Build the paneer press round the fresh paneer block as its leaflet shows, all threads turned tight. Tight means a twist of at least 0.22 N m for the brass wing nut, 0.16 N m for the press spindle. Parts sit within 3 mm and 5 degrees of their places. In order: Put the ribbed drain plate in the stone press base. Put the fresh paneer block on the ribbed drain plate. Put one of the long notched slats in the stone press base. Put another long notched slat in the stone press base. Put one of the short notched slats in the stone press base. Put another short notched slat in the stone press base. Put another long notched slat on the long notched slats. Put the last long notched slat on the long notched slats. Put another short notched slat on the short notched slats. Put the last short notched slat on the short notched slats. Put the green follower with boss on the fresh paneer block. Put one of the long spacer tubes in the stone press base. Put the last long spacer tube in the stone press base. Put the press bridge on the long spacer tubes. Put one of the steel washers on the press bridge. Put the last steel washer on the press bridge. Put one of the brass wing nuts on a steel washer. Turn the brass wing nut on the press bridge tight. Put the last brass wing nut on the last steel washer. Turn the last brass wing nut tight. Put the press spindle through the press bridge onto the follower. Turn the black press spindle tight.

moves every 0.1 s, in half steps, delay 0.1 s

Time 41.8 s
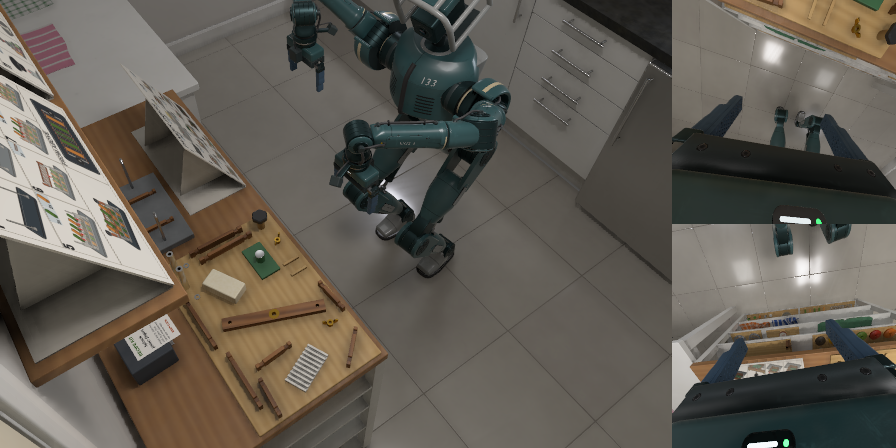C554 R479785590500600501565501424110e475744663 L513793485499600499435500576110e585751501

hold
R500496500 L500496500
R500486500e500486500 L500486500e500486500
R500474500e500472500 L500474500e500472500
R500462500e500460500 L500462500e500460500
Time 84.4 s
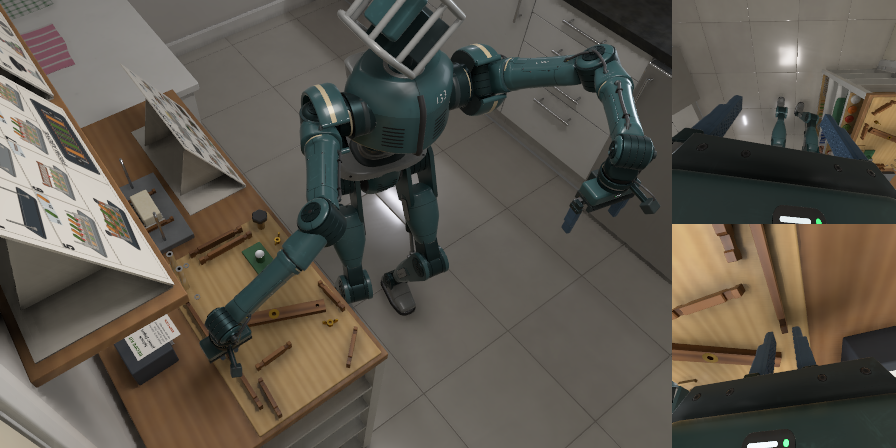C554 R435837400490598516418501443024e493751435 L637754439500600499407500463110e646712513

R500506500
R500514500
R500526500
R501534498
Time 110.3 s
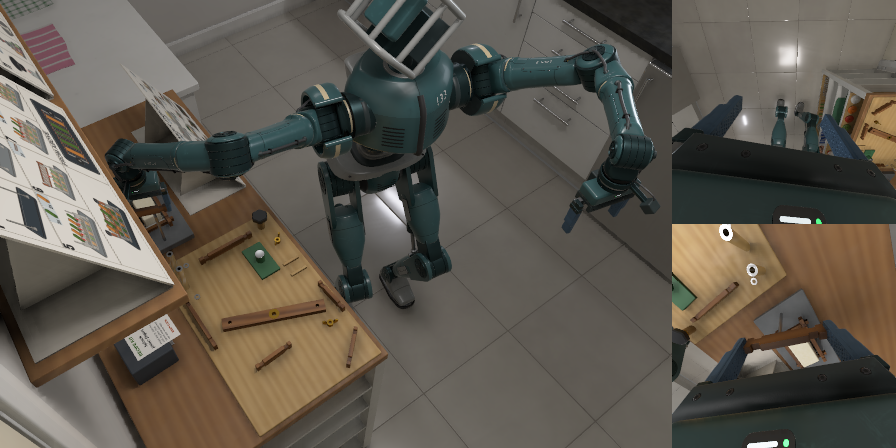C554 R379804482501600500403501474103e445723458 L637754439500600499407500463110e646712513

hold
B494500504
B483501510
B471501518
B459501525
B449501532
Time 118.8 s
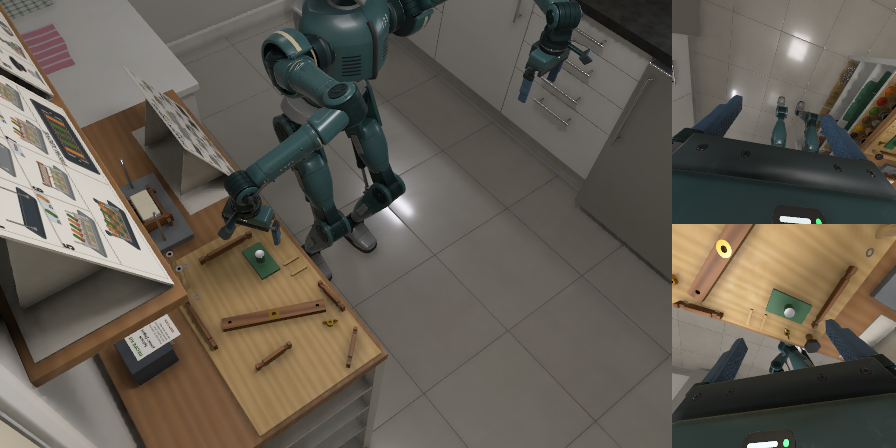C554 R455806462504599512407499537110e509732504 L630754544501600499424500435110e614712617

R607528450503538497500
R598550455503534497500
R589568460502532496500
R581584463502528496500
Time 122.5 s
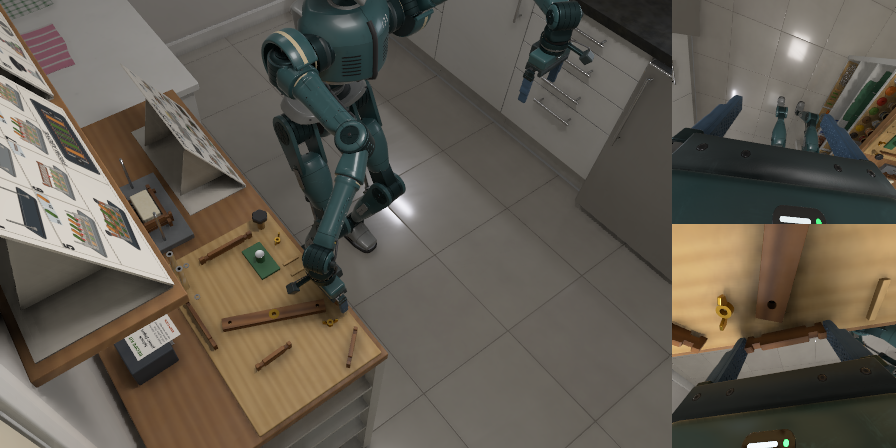C554 R496842444513598512436499577103e512758503 L630754544501600499424500435110e614712617

R469424510500492500500
R456406513500488500500
R445396515500486500500e495428504
R439394520501484502500
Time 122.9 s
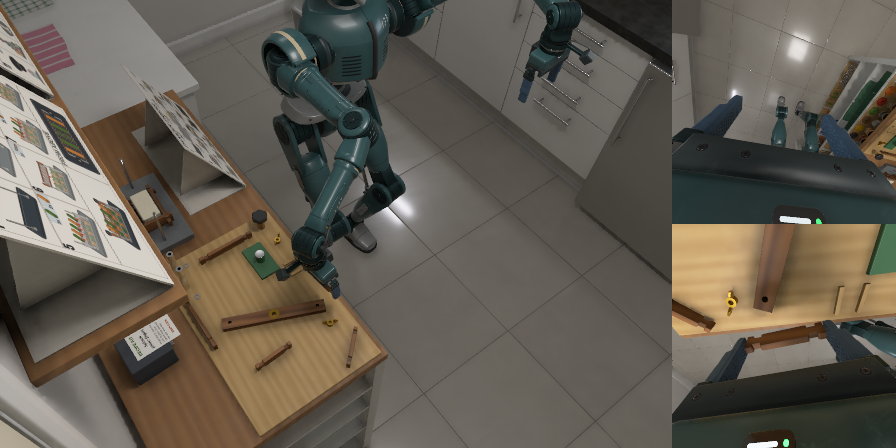C554 R488824446513598512430500572103e513746504 L630754544501600499424500435110e614712616

R430396522503482500500
R424404524503480500500
R414418528500478500500
R405432533500474500500
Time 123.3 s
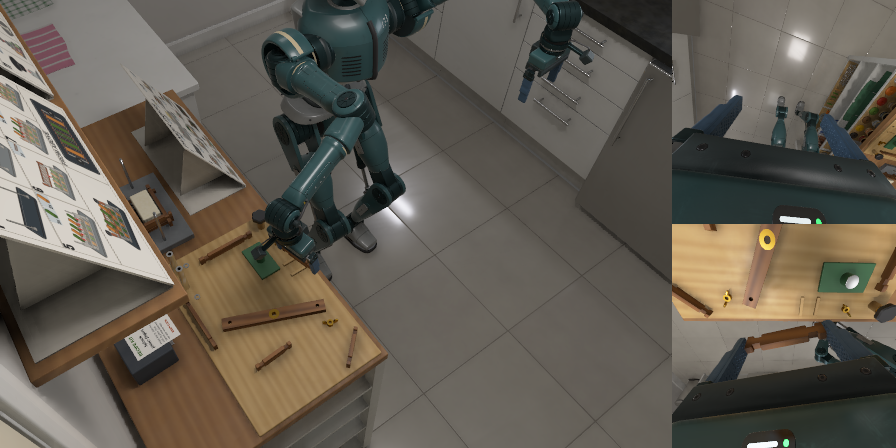C554 R473804451511598514421500561103e509734504 L630754544501600499424500435110e614712616

R396450537501472502500
R391468541501470502500
R387484545500468500500
R382494546500468500500
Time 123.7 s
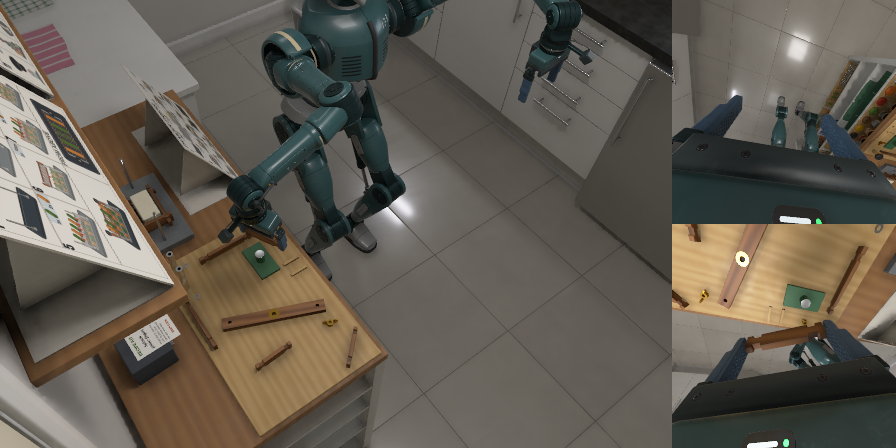C554 R450796459508598516410501543103e500728501 L630754544501600499424500435110e614712616

R381500547501466502500
R381502547501466502500
R383500550500466500500
R384500555500466500500
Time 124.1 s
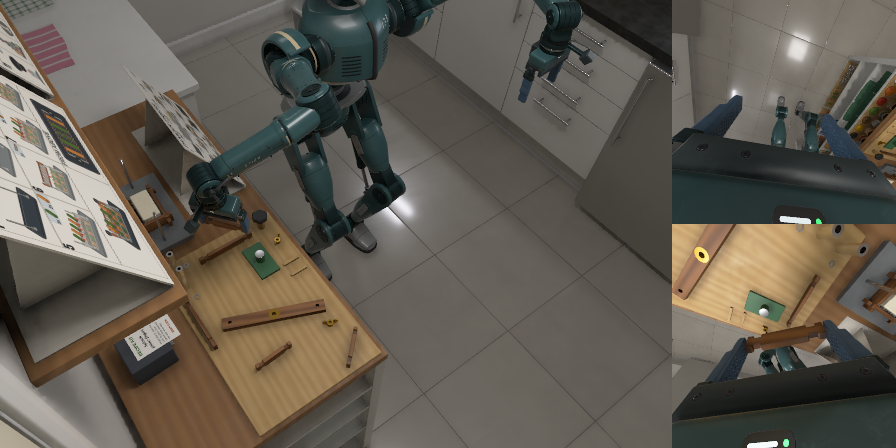C554 R425796469505598518402501520103e487725496 L630754544501600499424500435110e614712617

R388500562500466500500
R390500568501468502500
R397500573500468503500
R401500578500466500500
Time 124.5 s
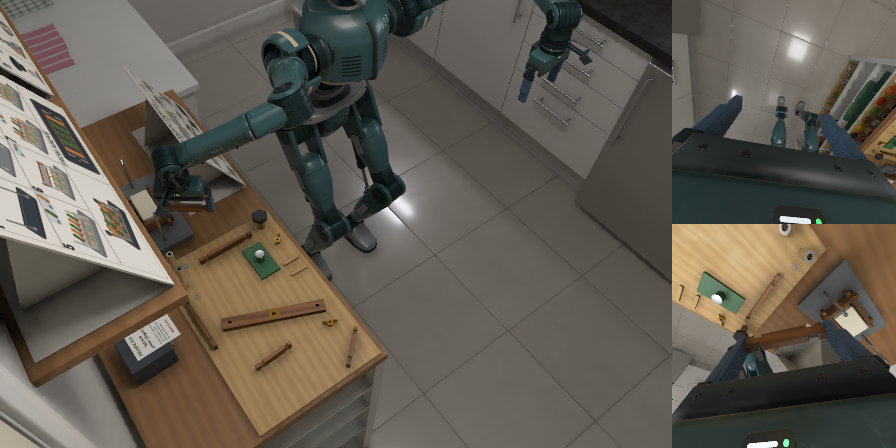C554 R403796483500598518400501496103e472722495 L630754544501600499424500435110e614712616

R403502581500466500500
R403506583500468500500
R406518581501468502500
R411532577501470502500
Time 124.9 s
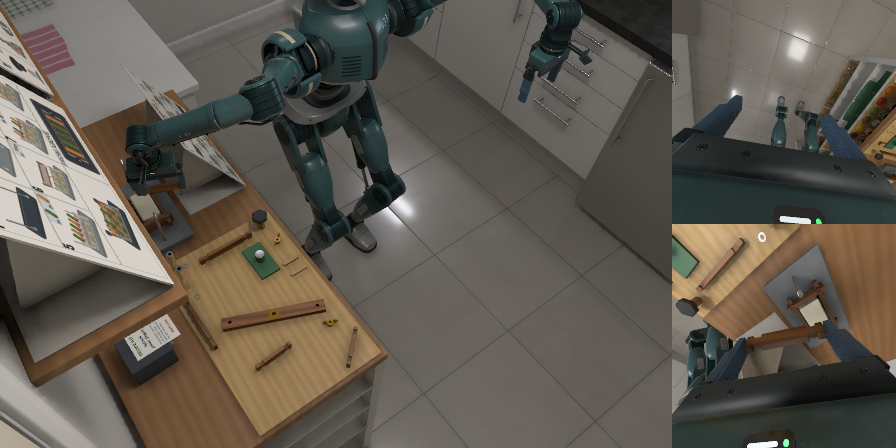C554 R383798500497598517404502473103e455720497 L630754544501600499424500435110e614712616

R417550569500472503500
R423566567498474501500
R429582562500474500500
R435588557500478500500
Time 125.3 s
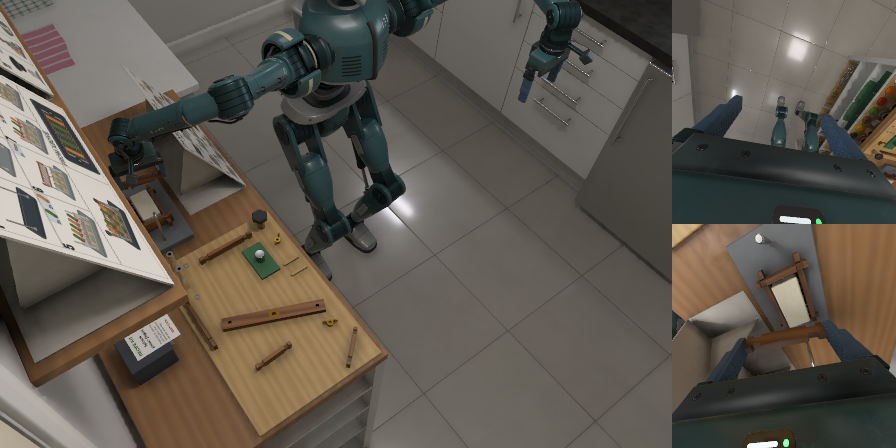C554 R366811514494598516411502455103e437724501 L630754544501600499424500435110e614712616

R446586548500482503500
R455574540500484503500
R469554528500488500500
R480534517500492500500
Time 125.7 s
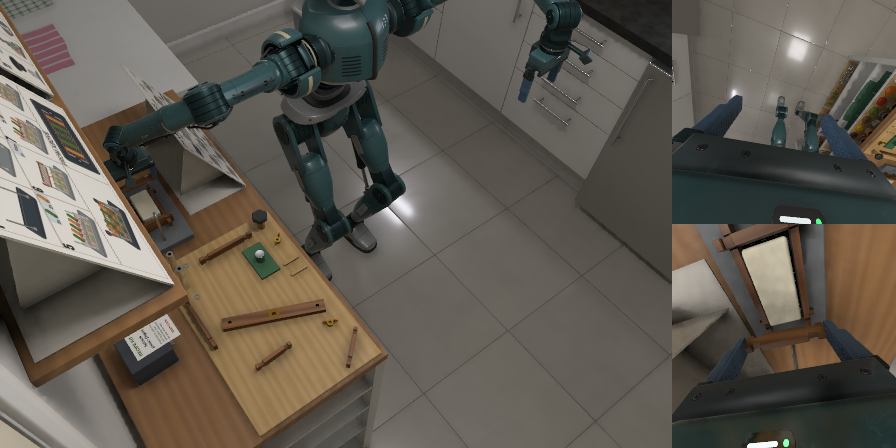C554 R357827523492598515417502445103e424732505 L630754544501600499424500435110e614712616

R491516508
R498506501
hold
hold
hold
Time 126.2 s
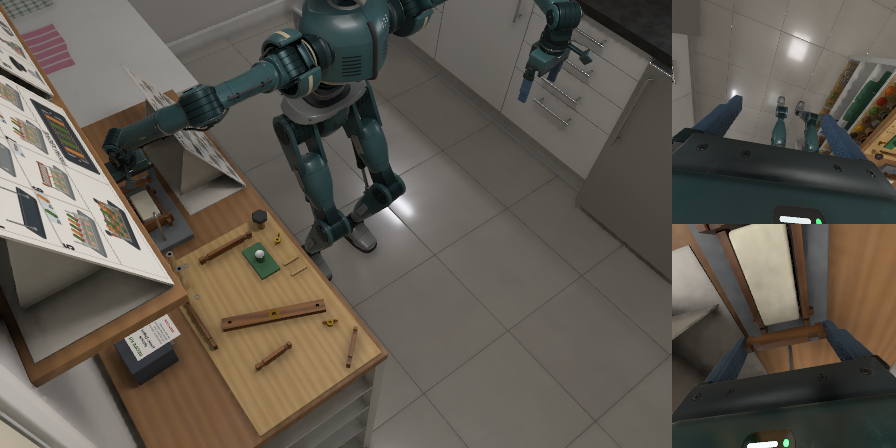C554 R355829524491598515418502443103e423734505 L630754544501600499424500435110e614712616

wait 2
R500502500
R500506500
R500520500
R500530500
R498532501498500501500
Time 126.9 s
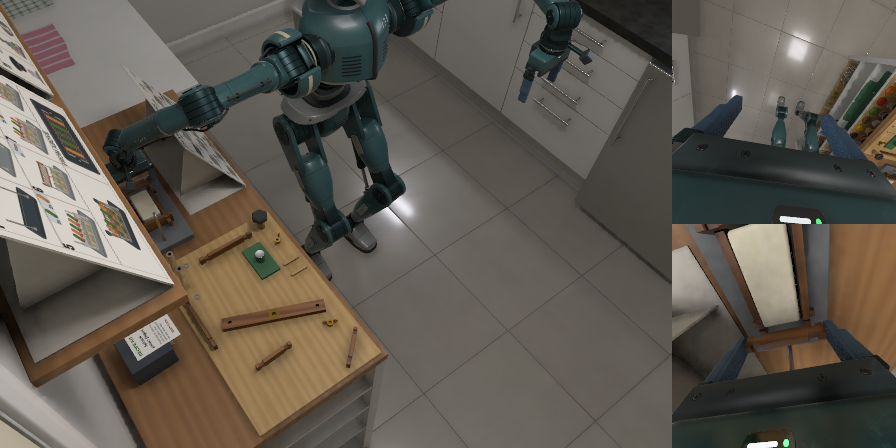C554 R356832524491598515418502443103e421735506 L630754544501600499424500435110e614712616

R500528500
R500522500
R502518499
R500514500
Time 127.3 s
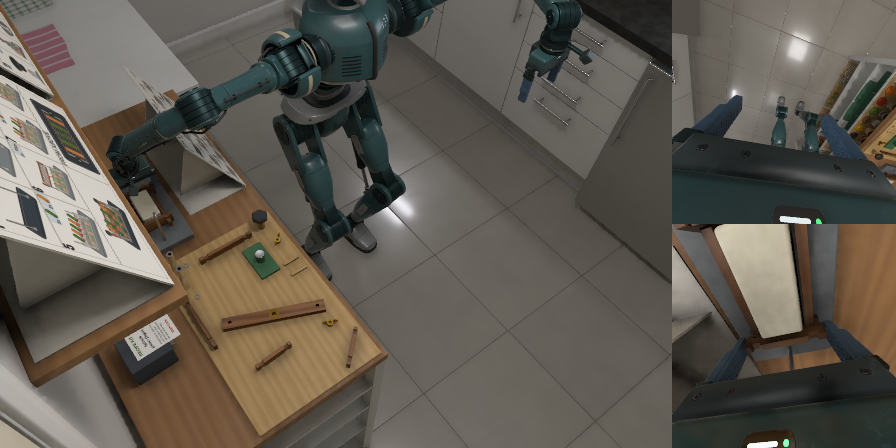C554 R355837524491599515418501443103e419737506 L630754544501600499424500435110e614712616

R500510500
hold
hold
hold
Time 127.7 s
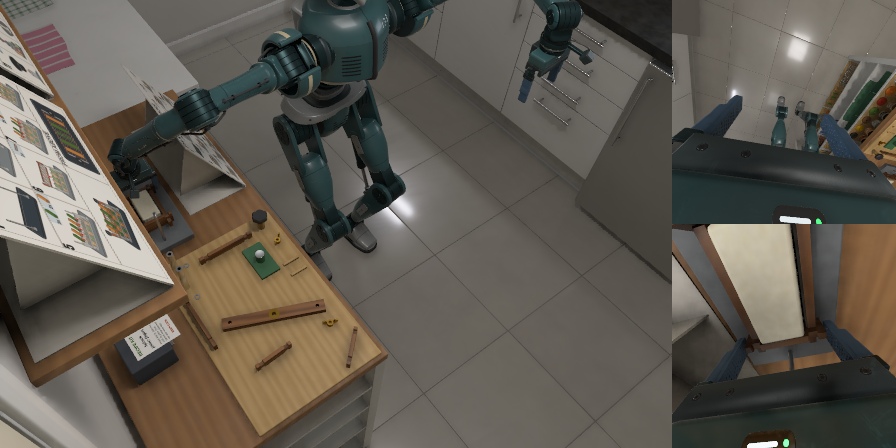C554 R355839524491598515418501443103e419738507 L630754544501600499424500435110e614712616

R500502500499500498510
hold
hold
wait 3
R500490500
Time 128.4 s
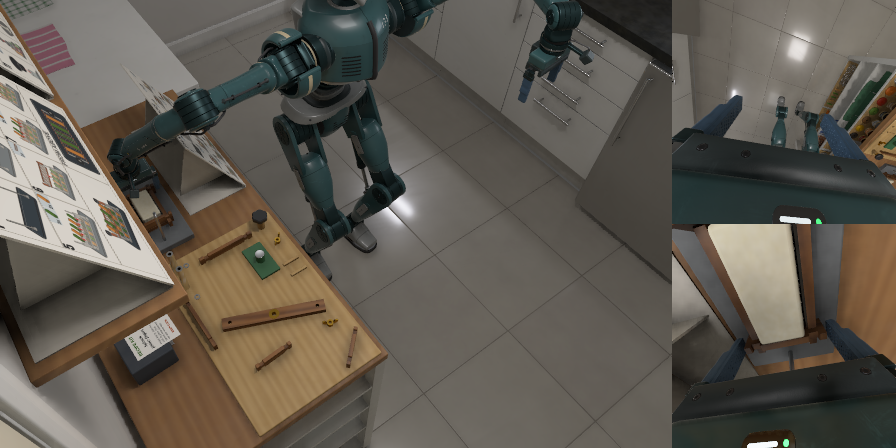C554 R355839524492599514418501443110e419738507 L630754544501600499424500435110e614712616

R500476500
R500456500
R502440499500502500500
R505424493501504502500
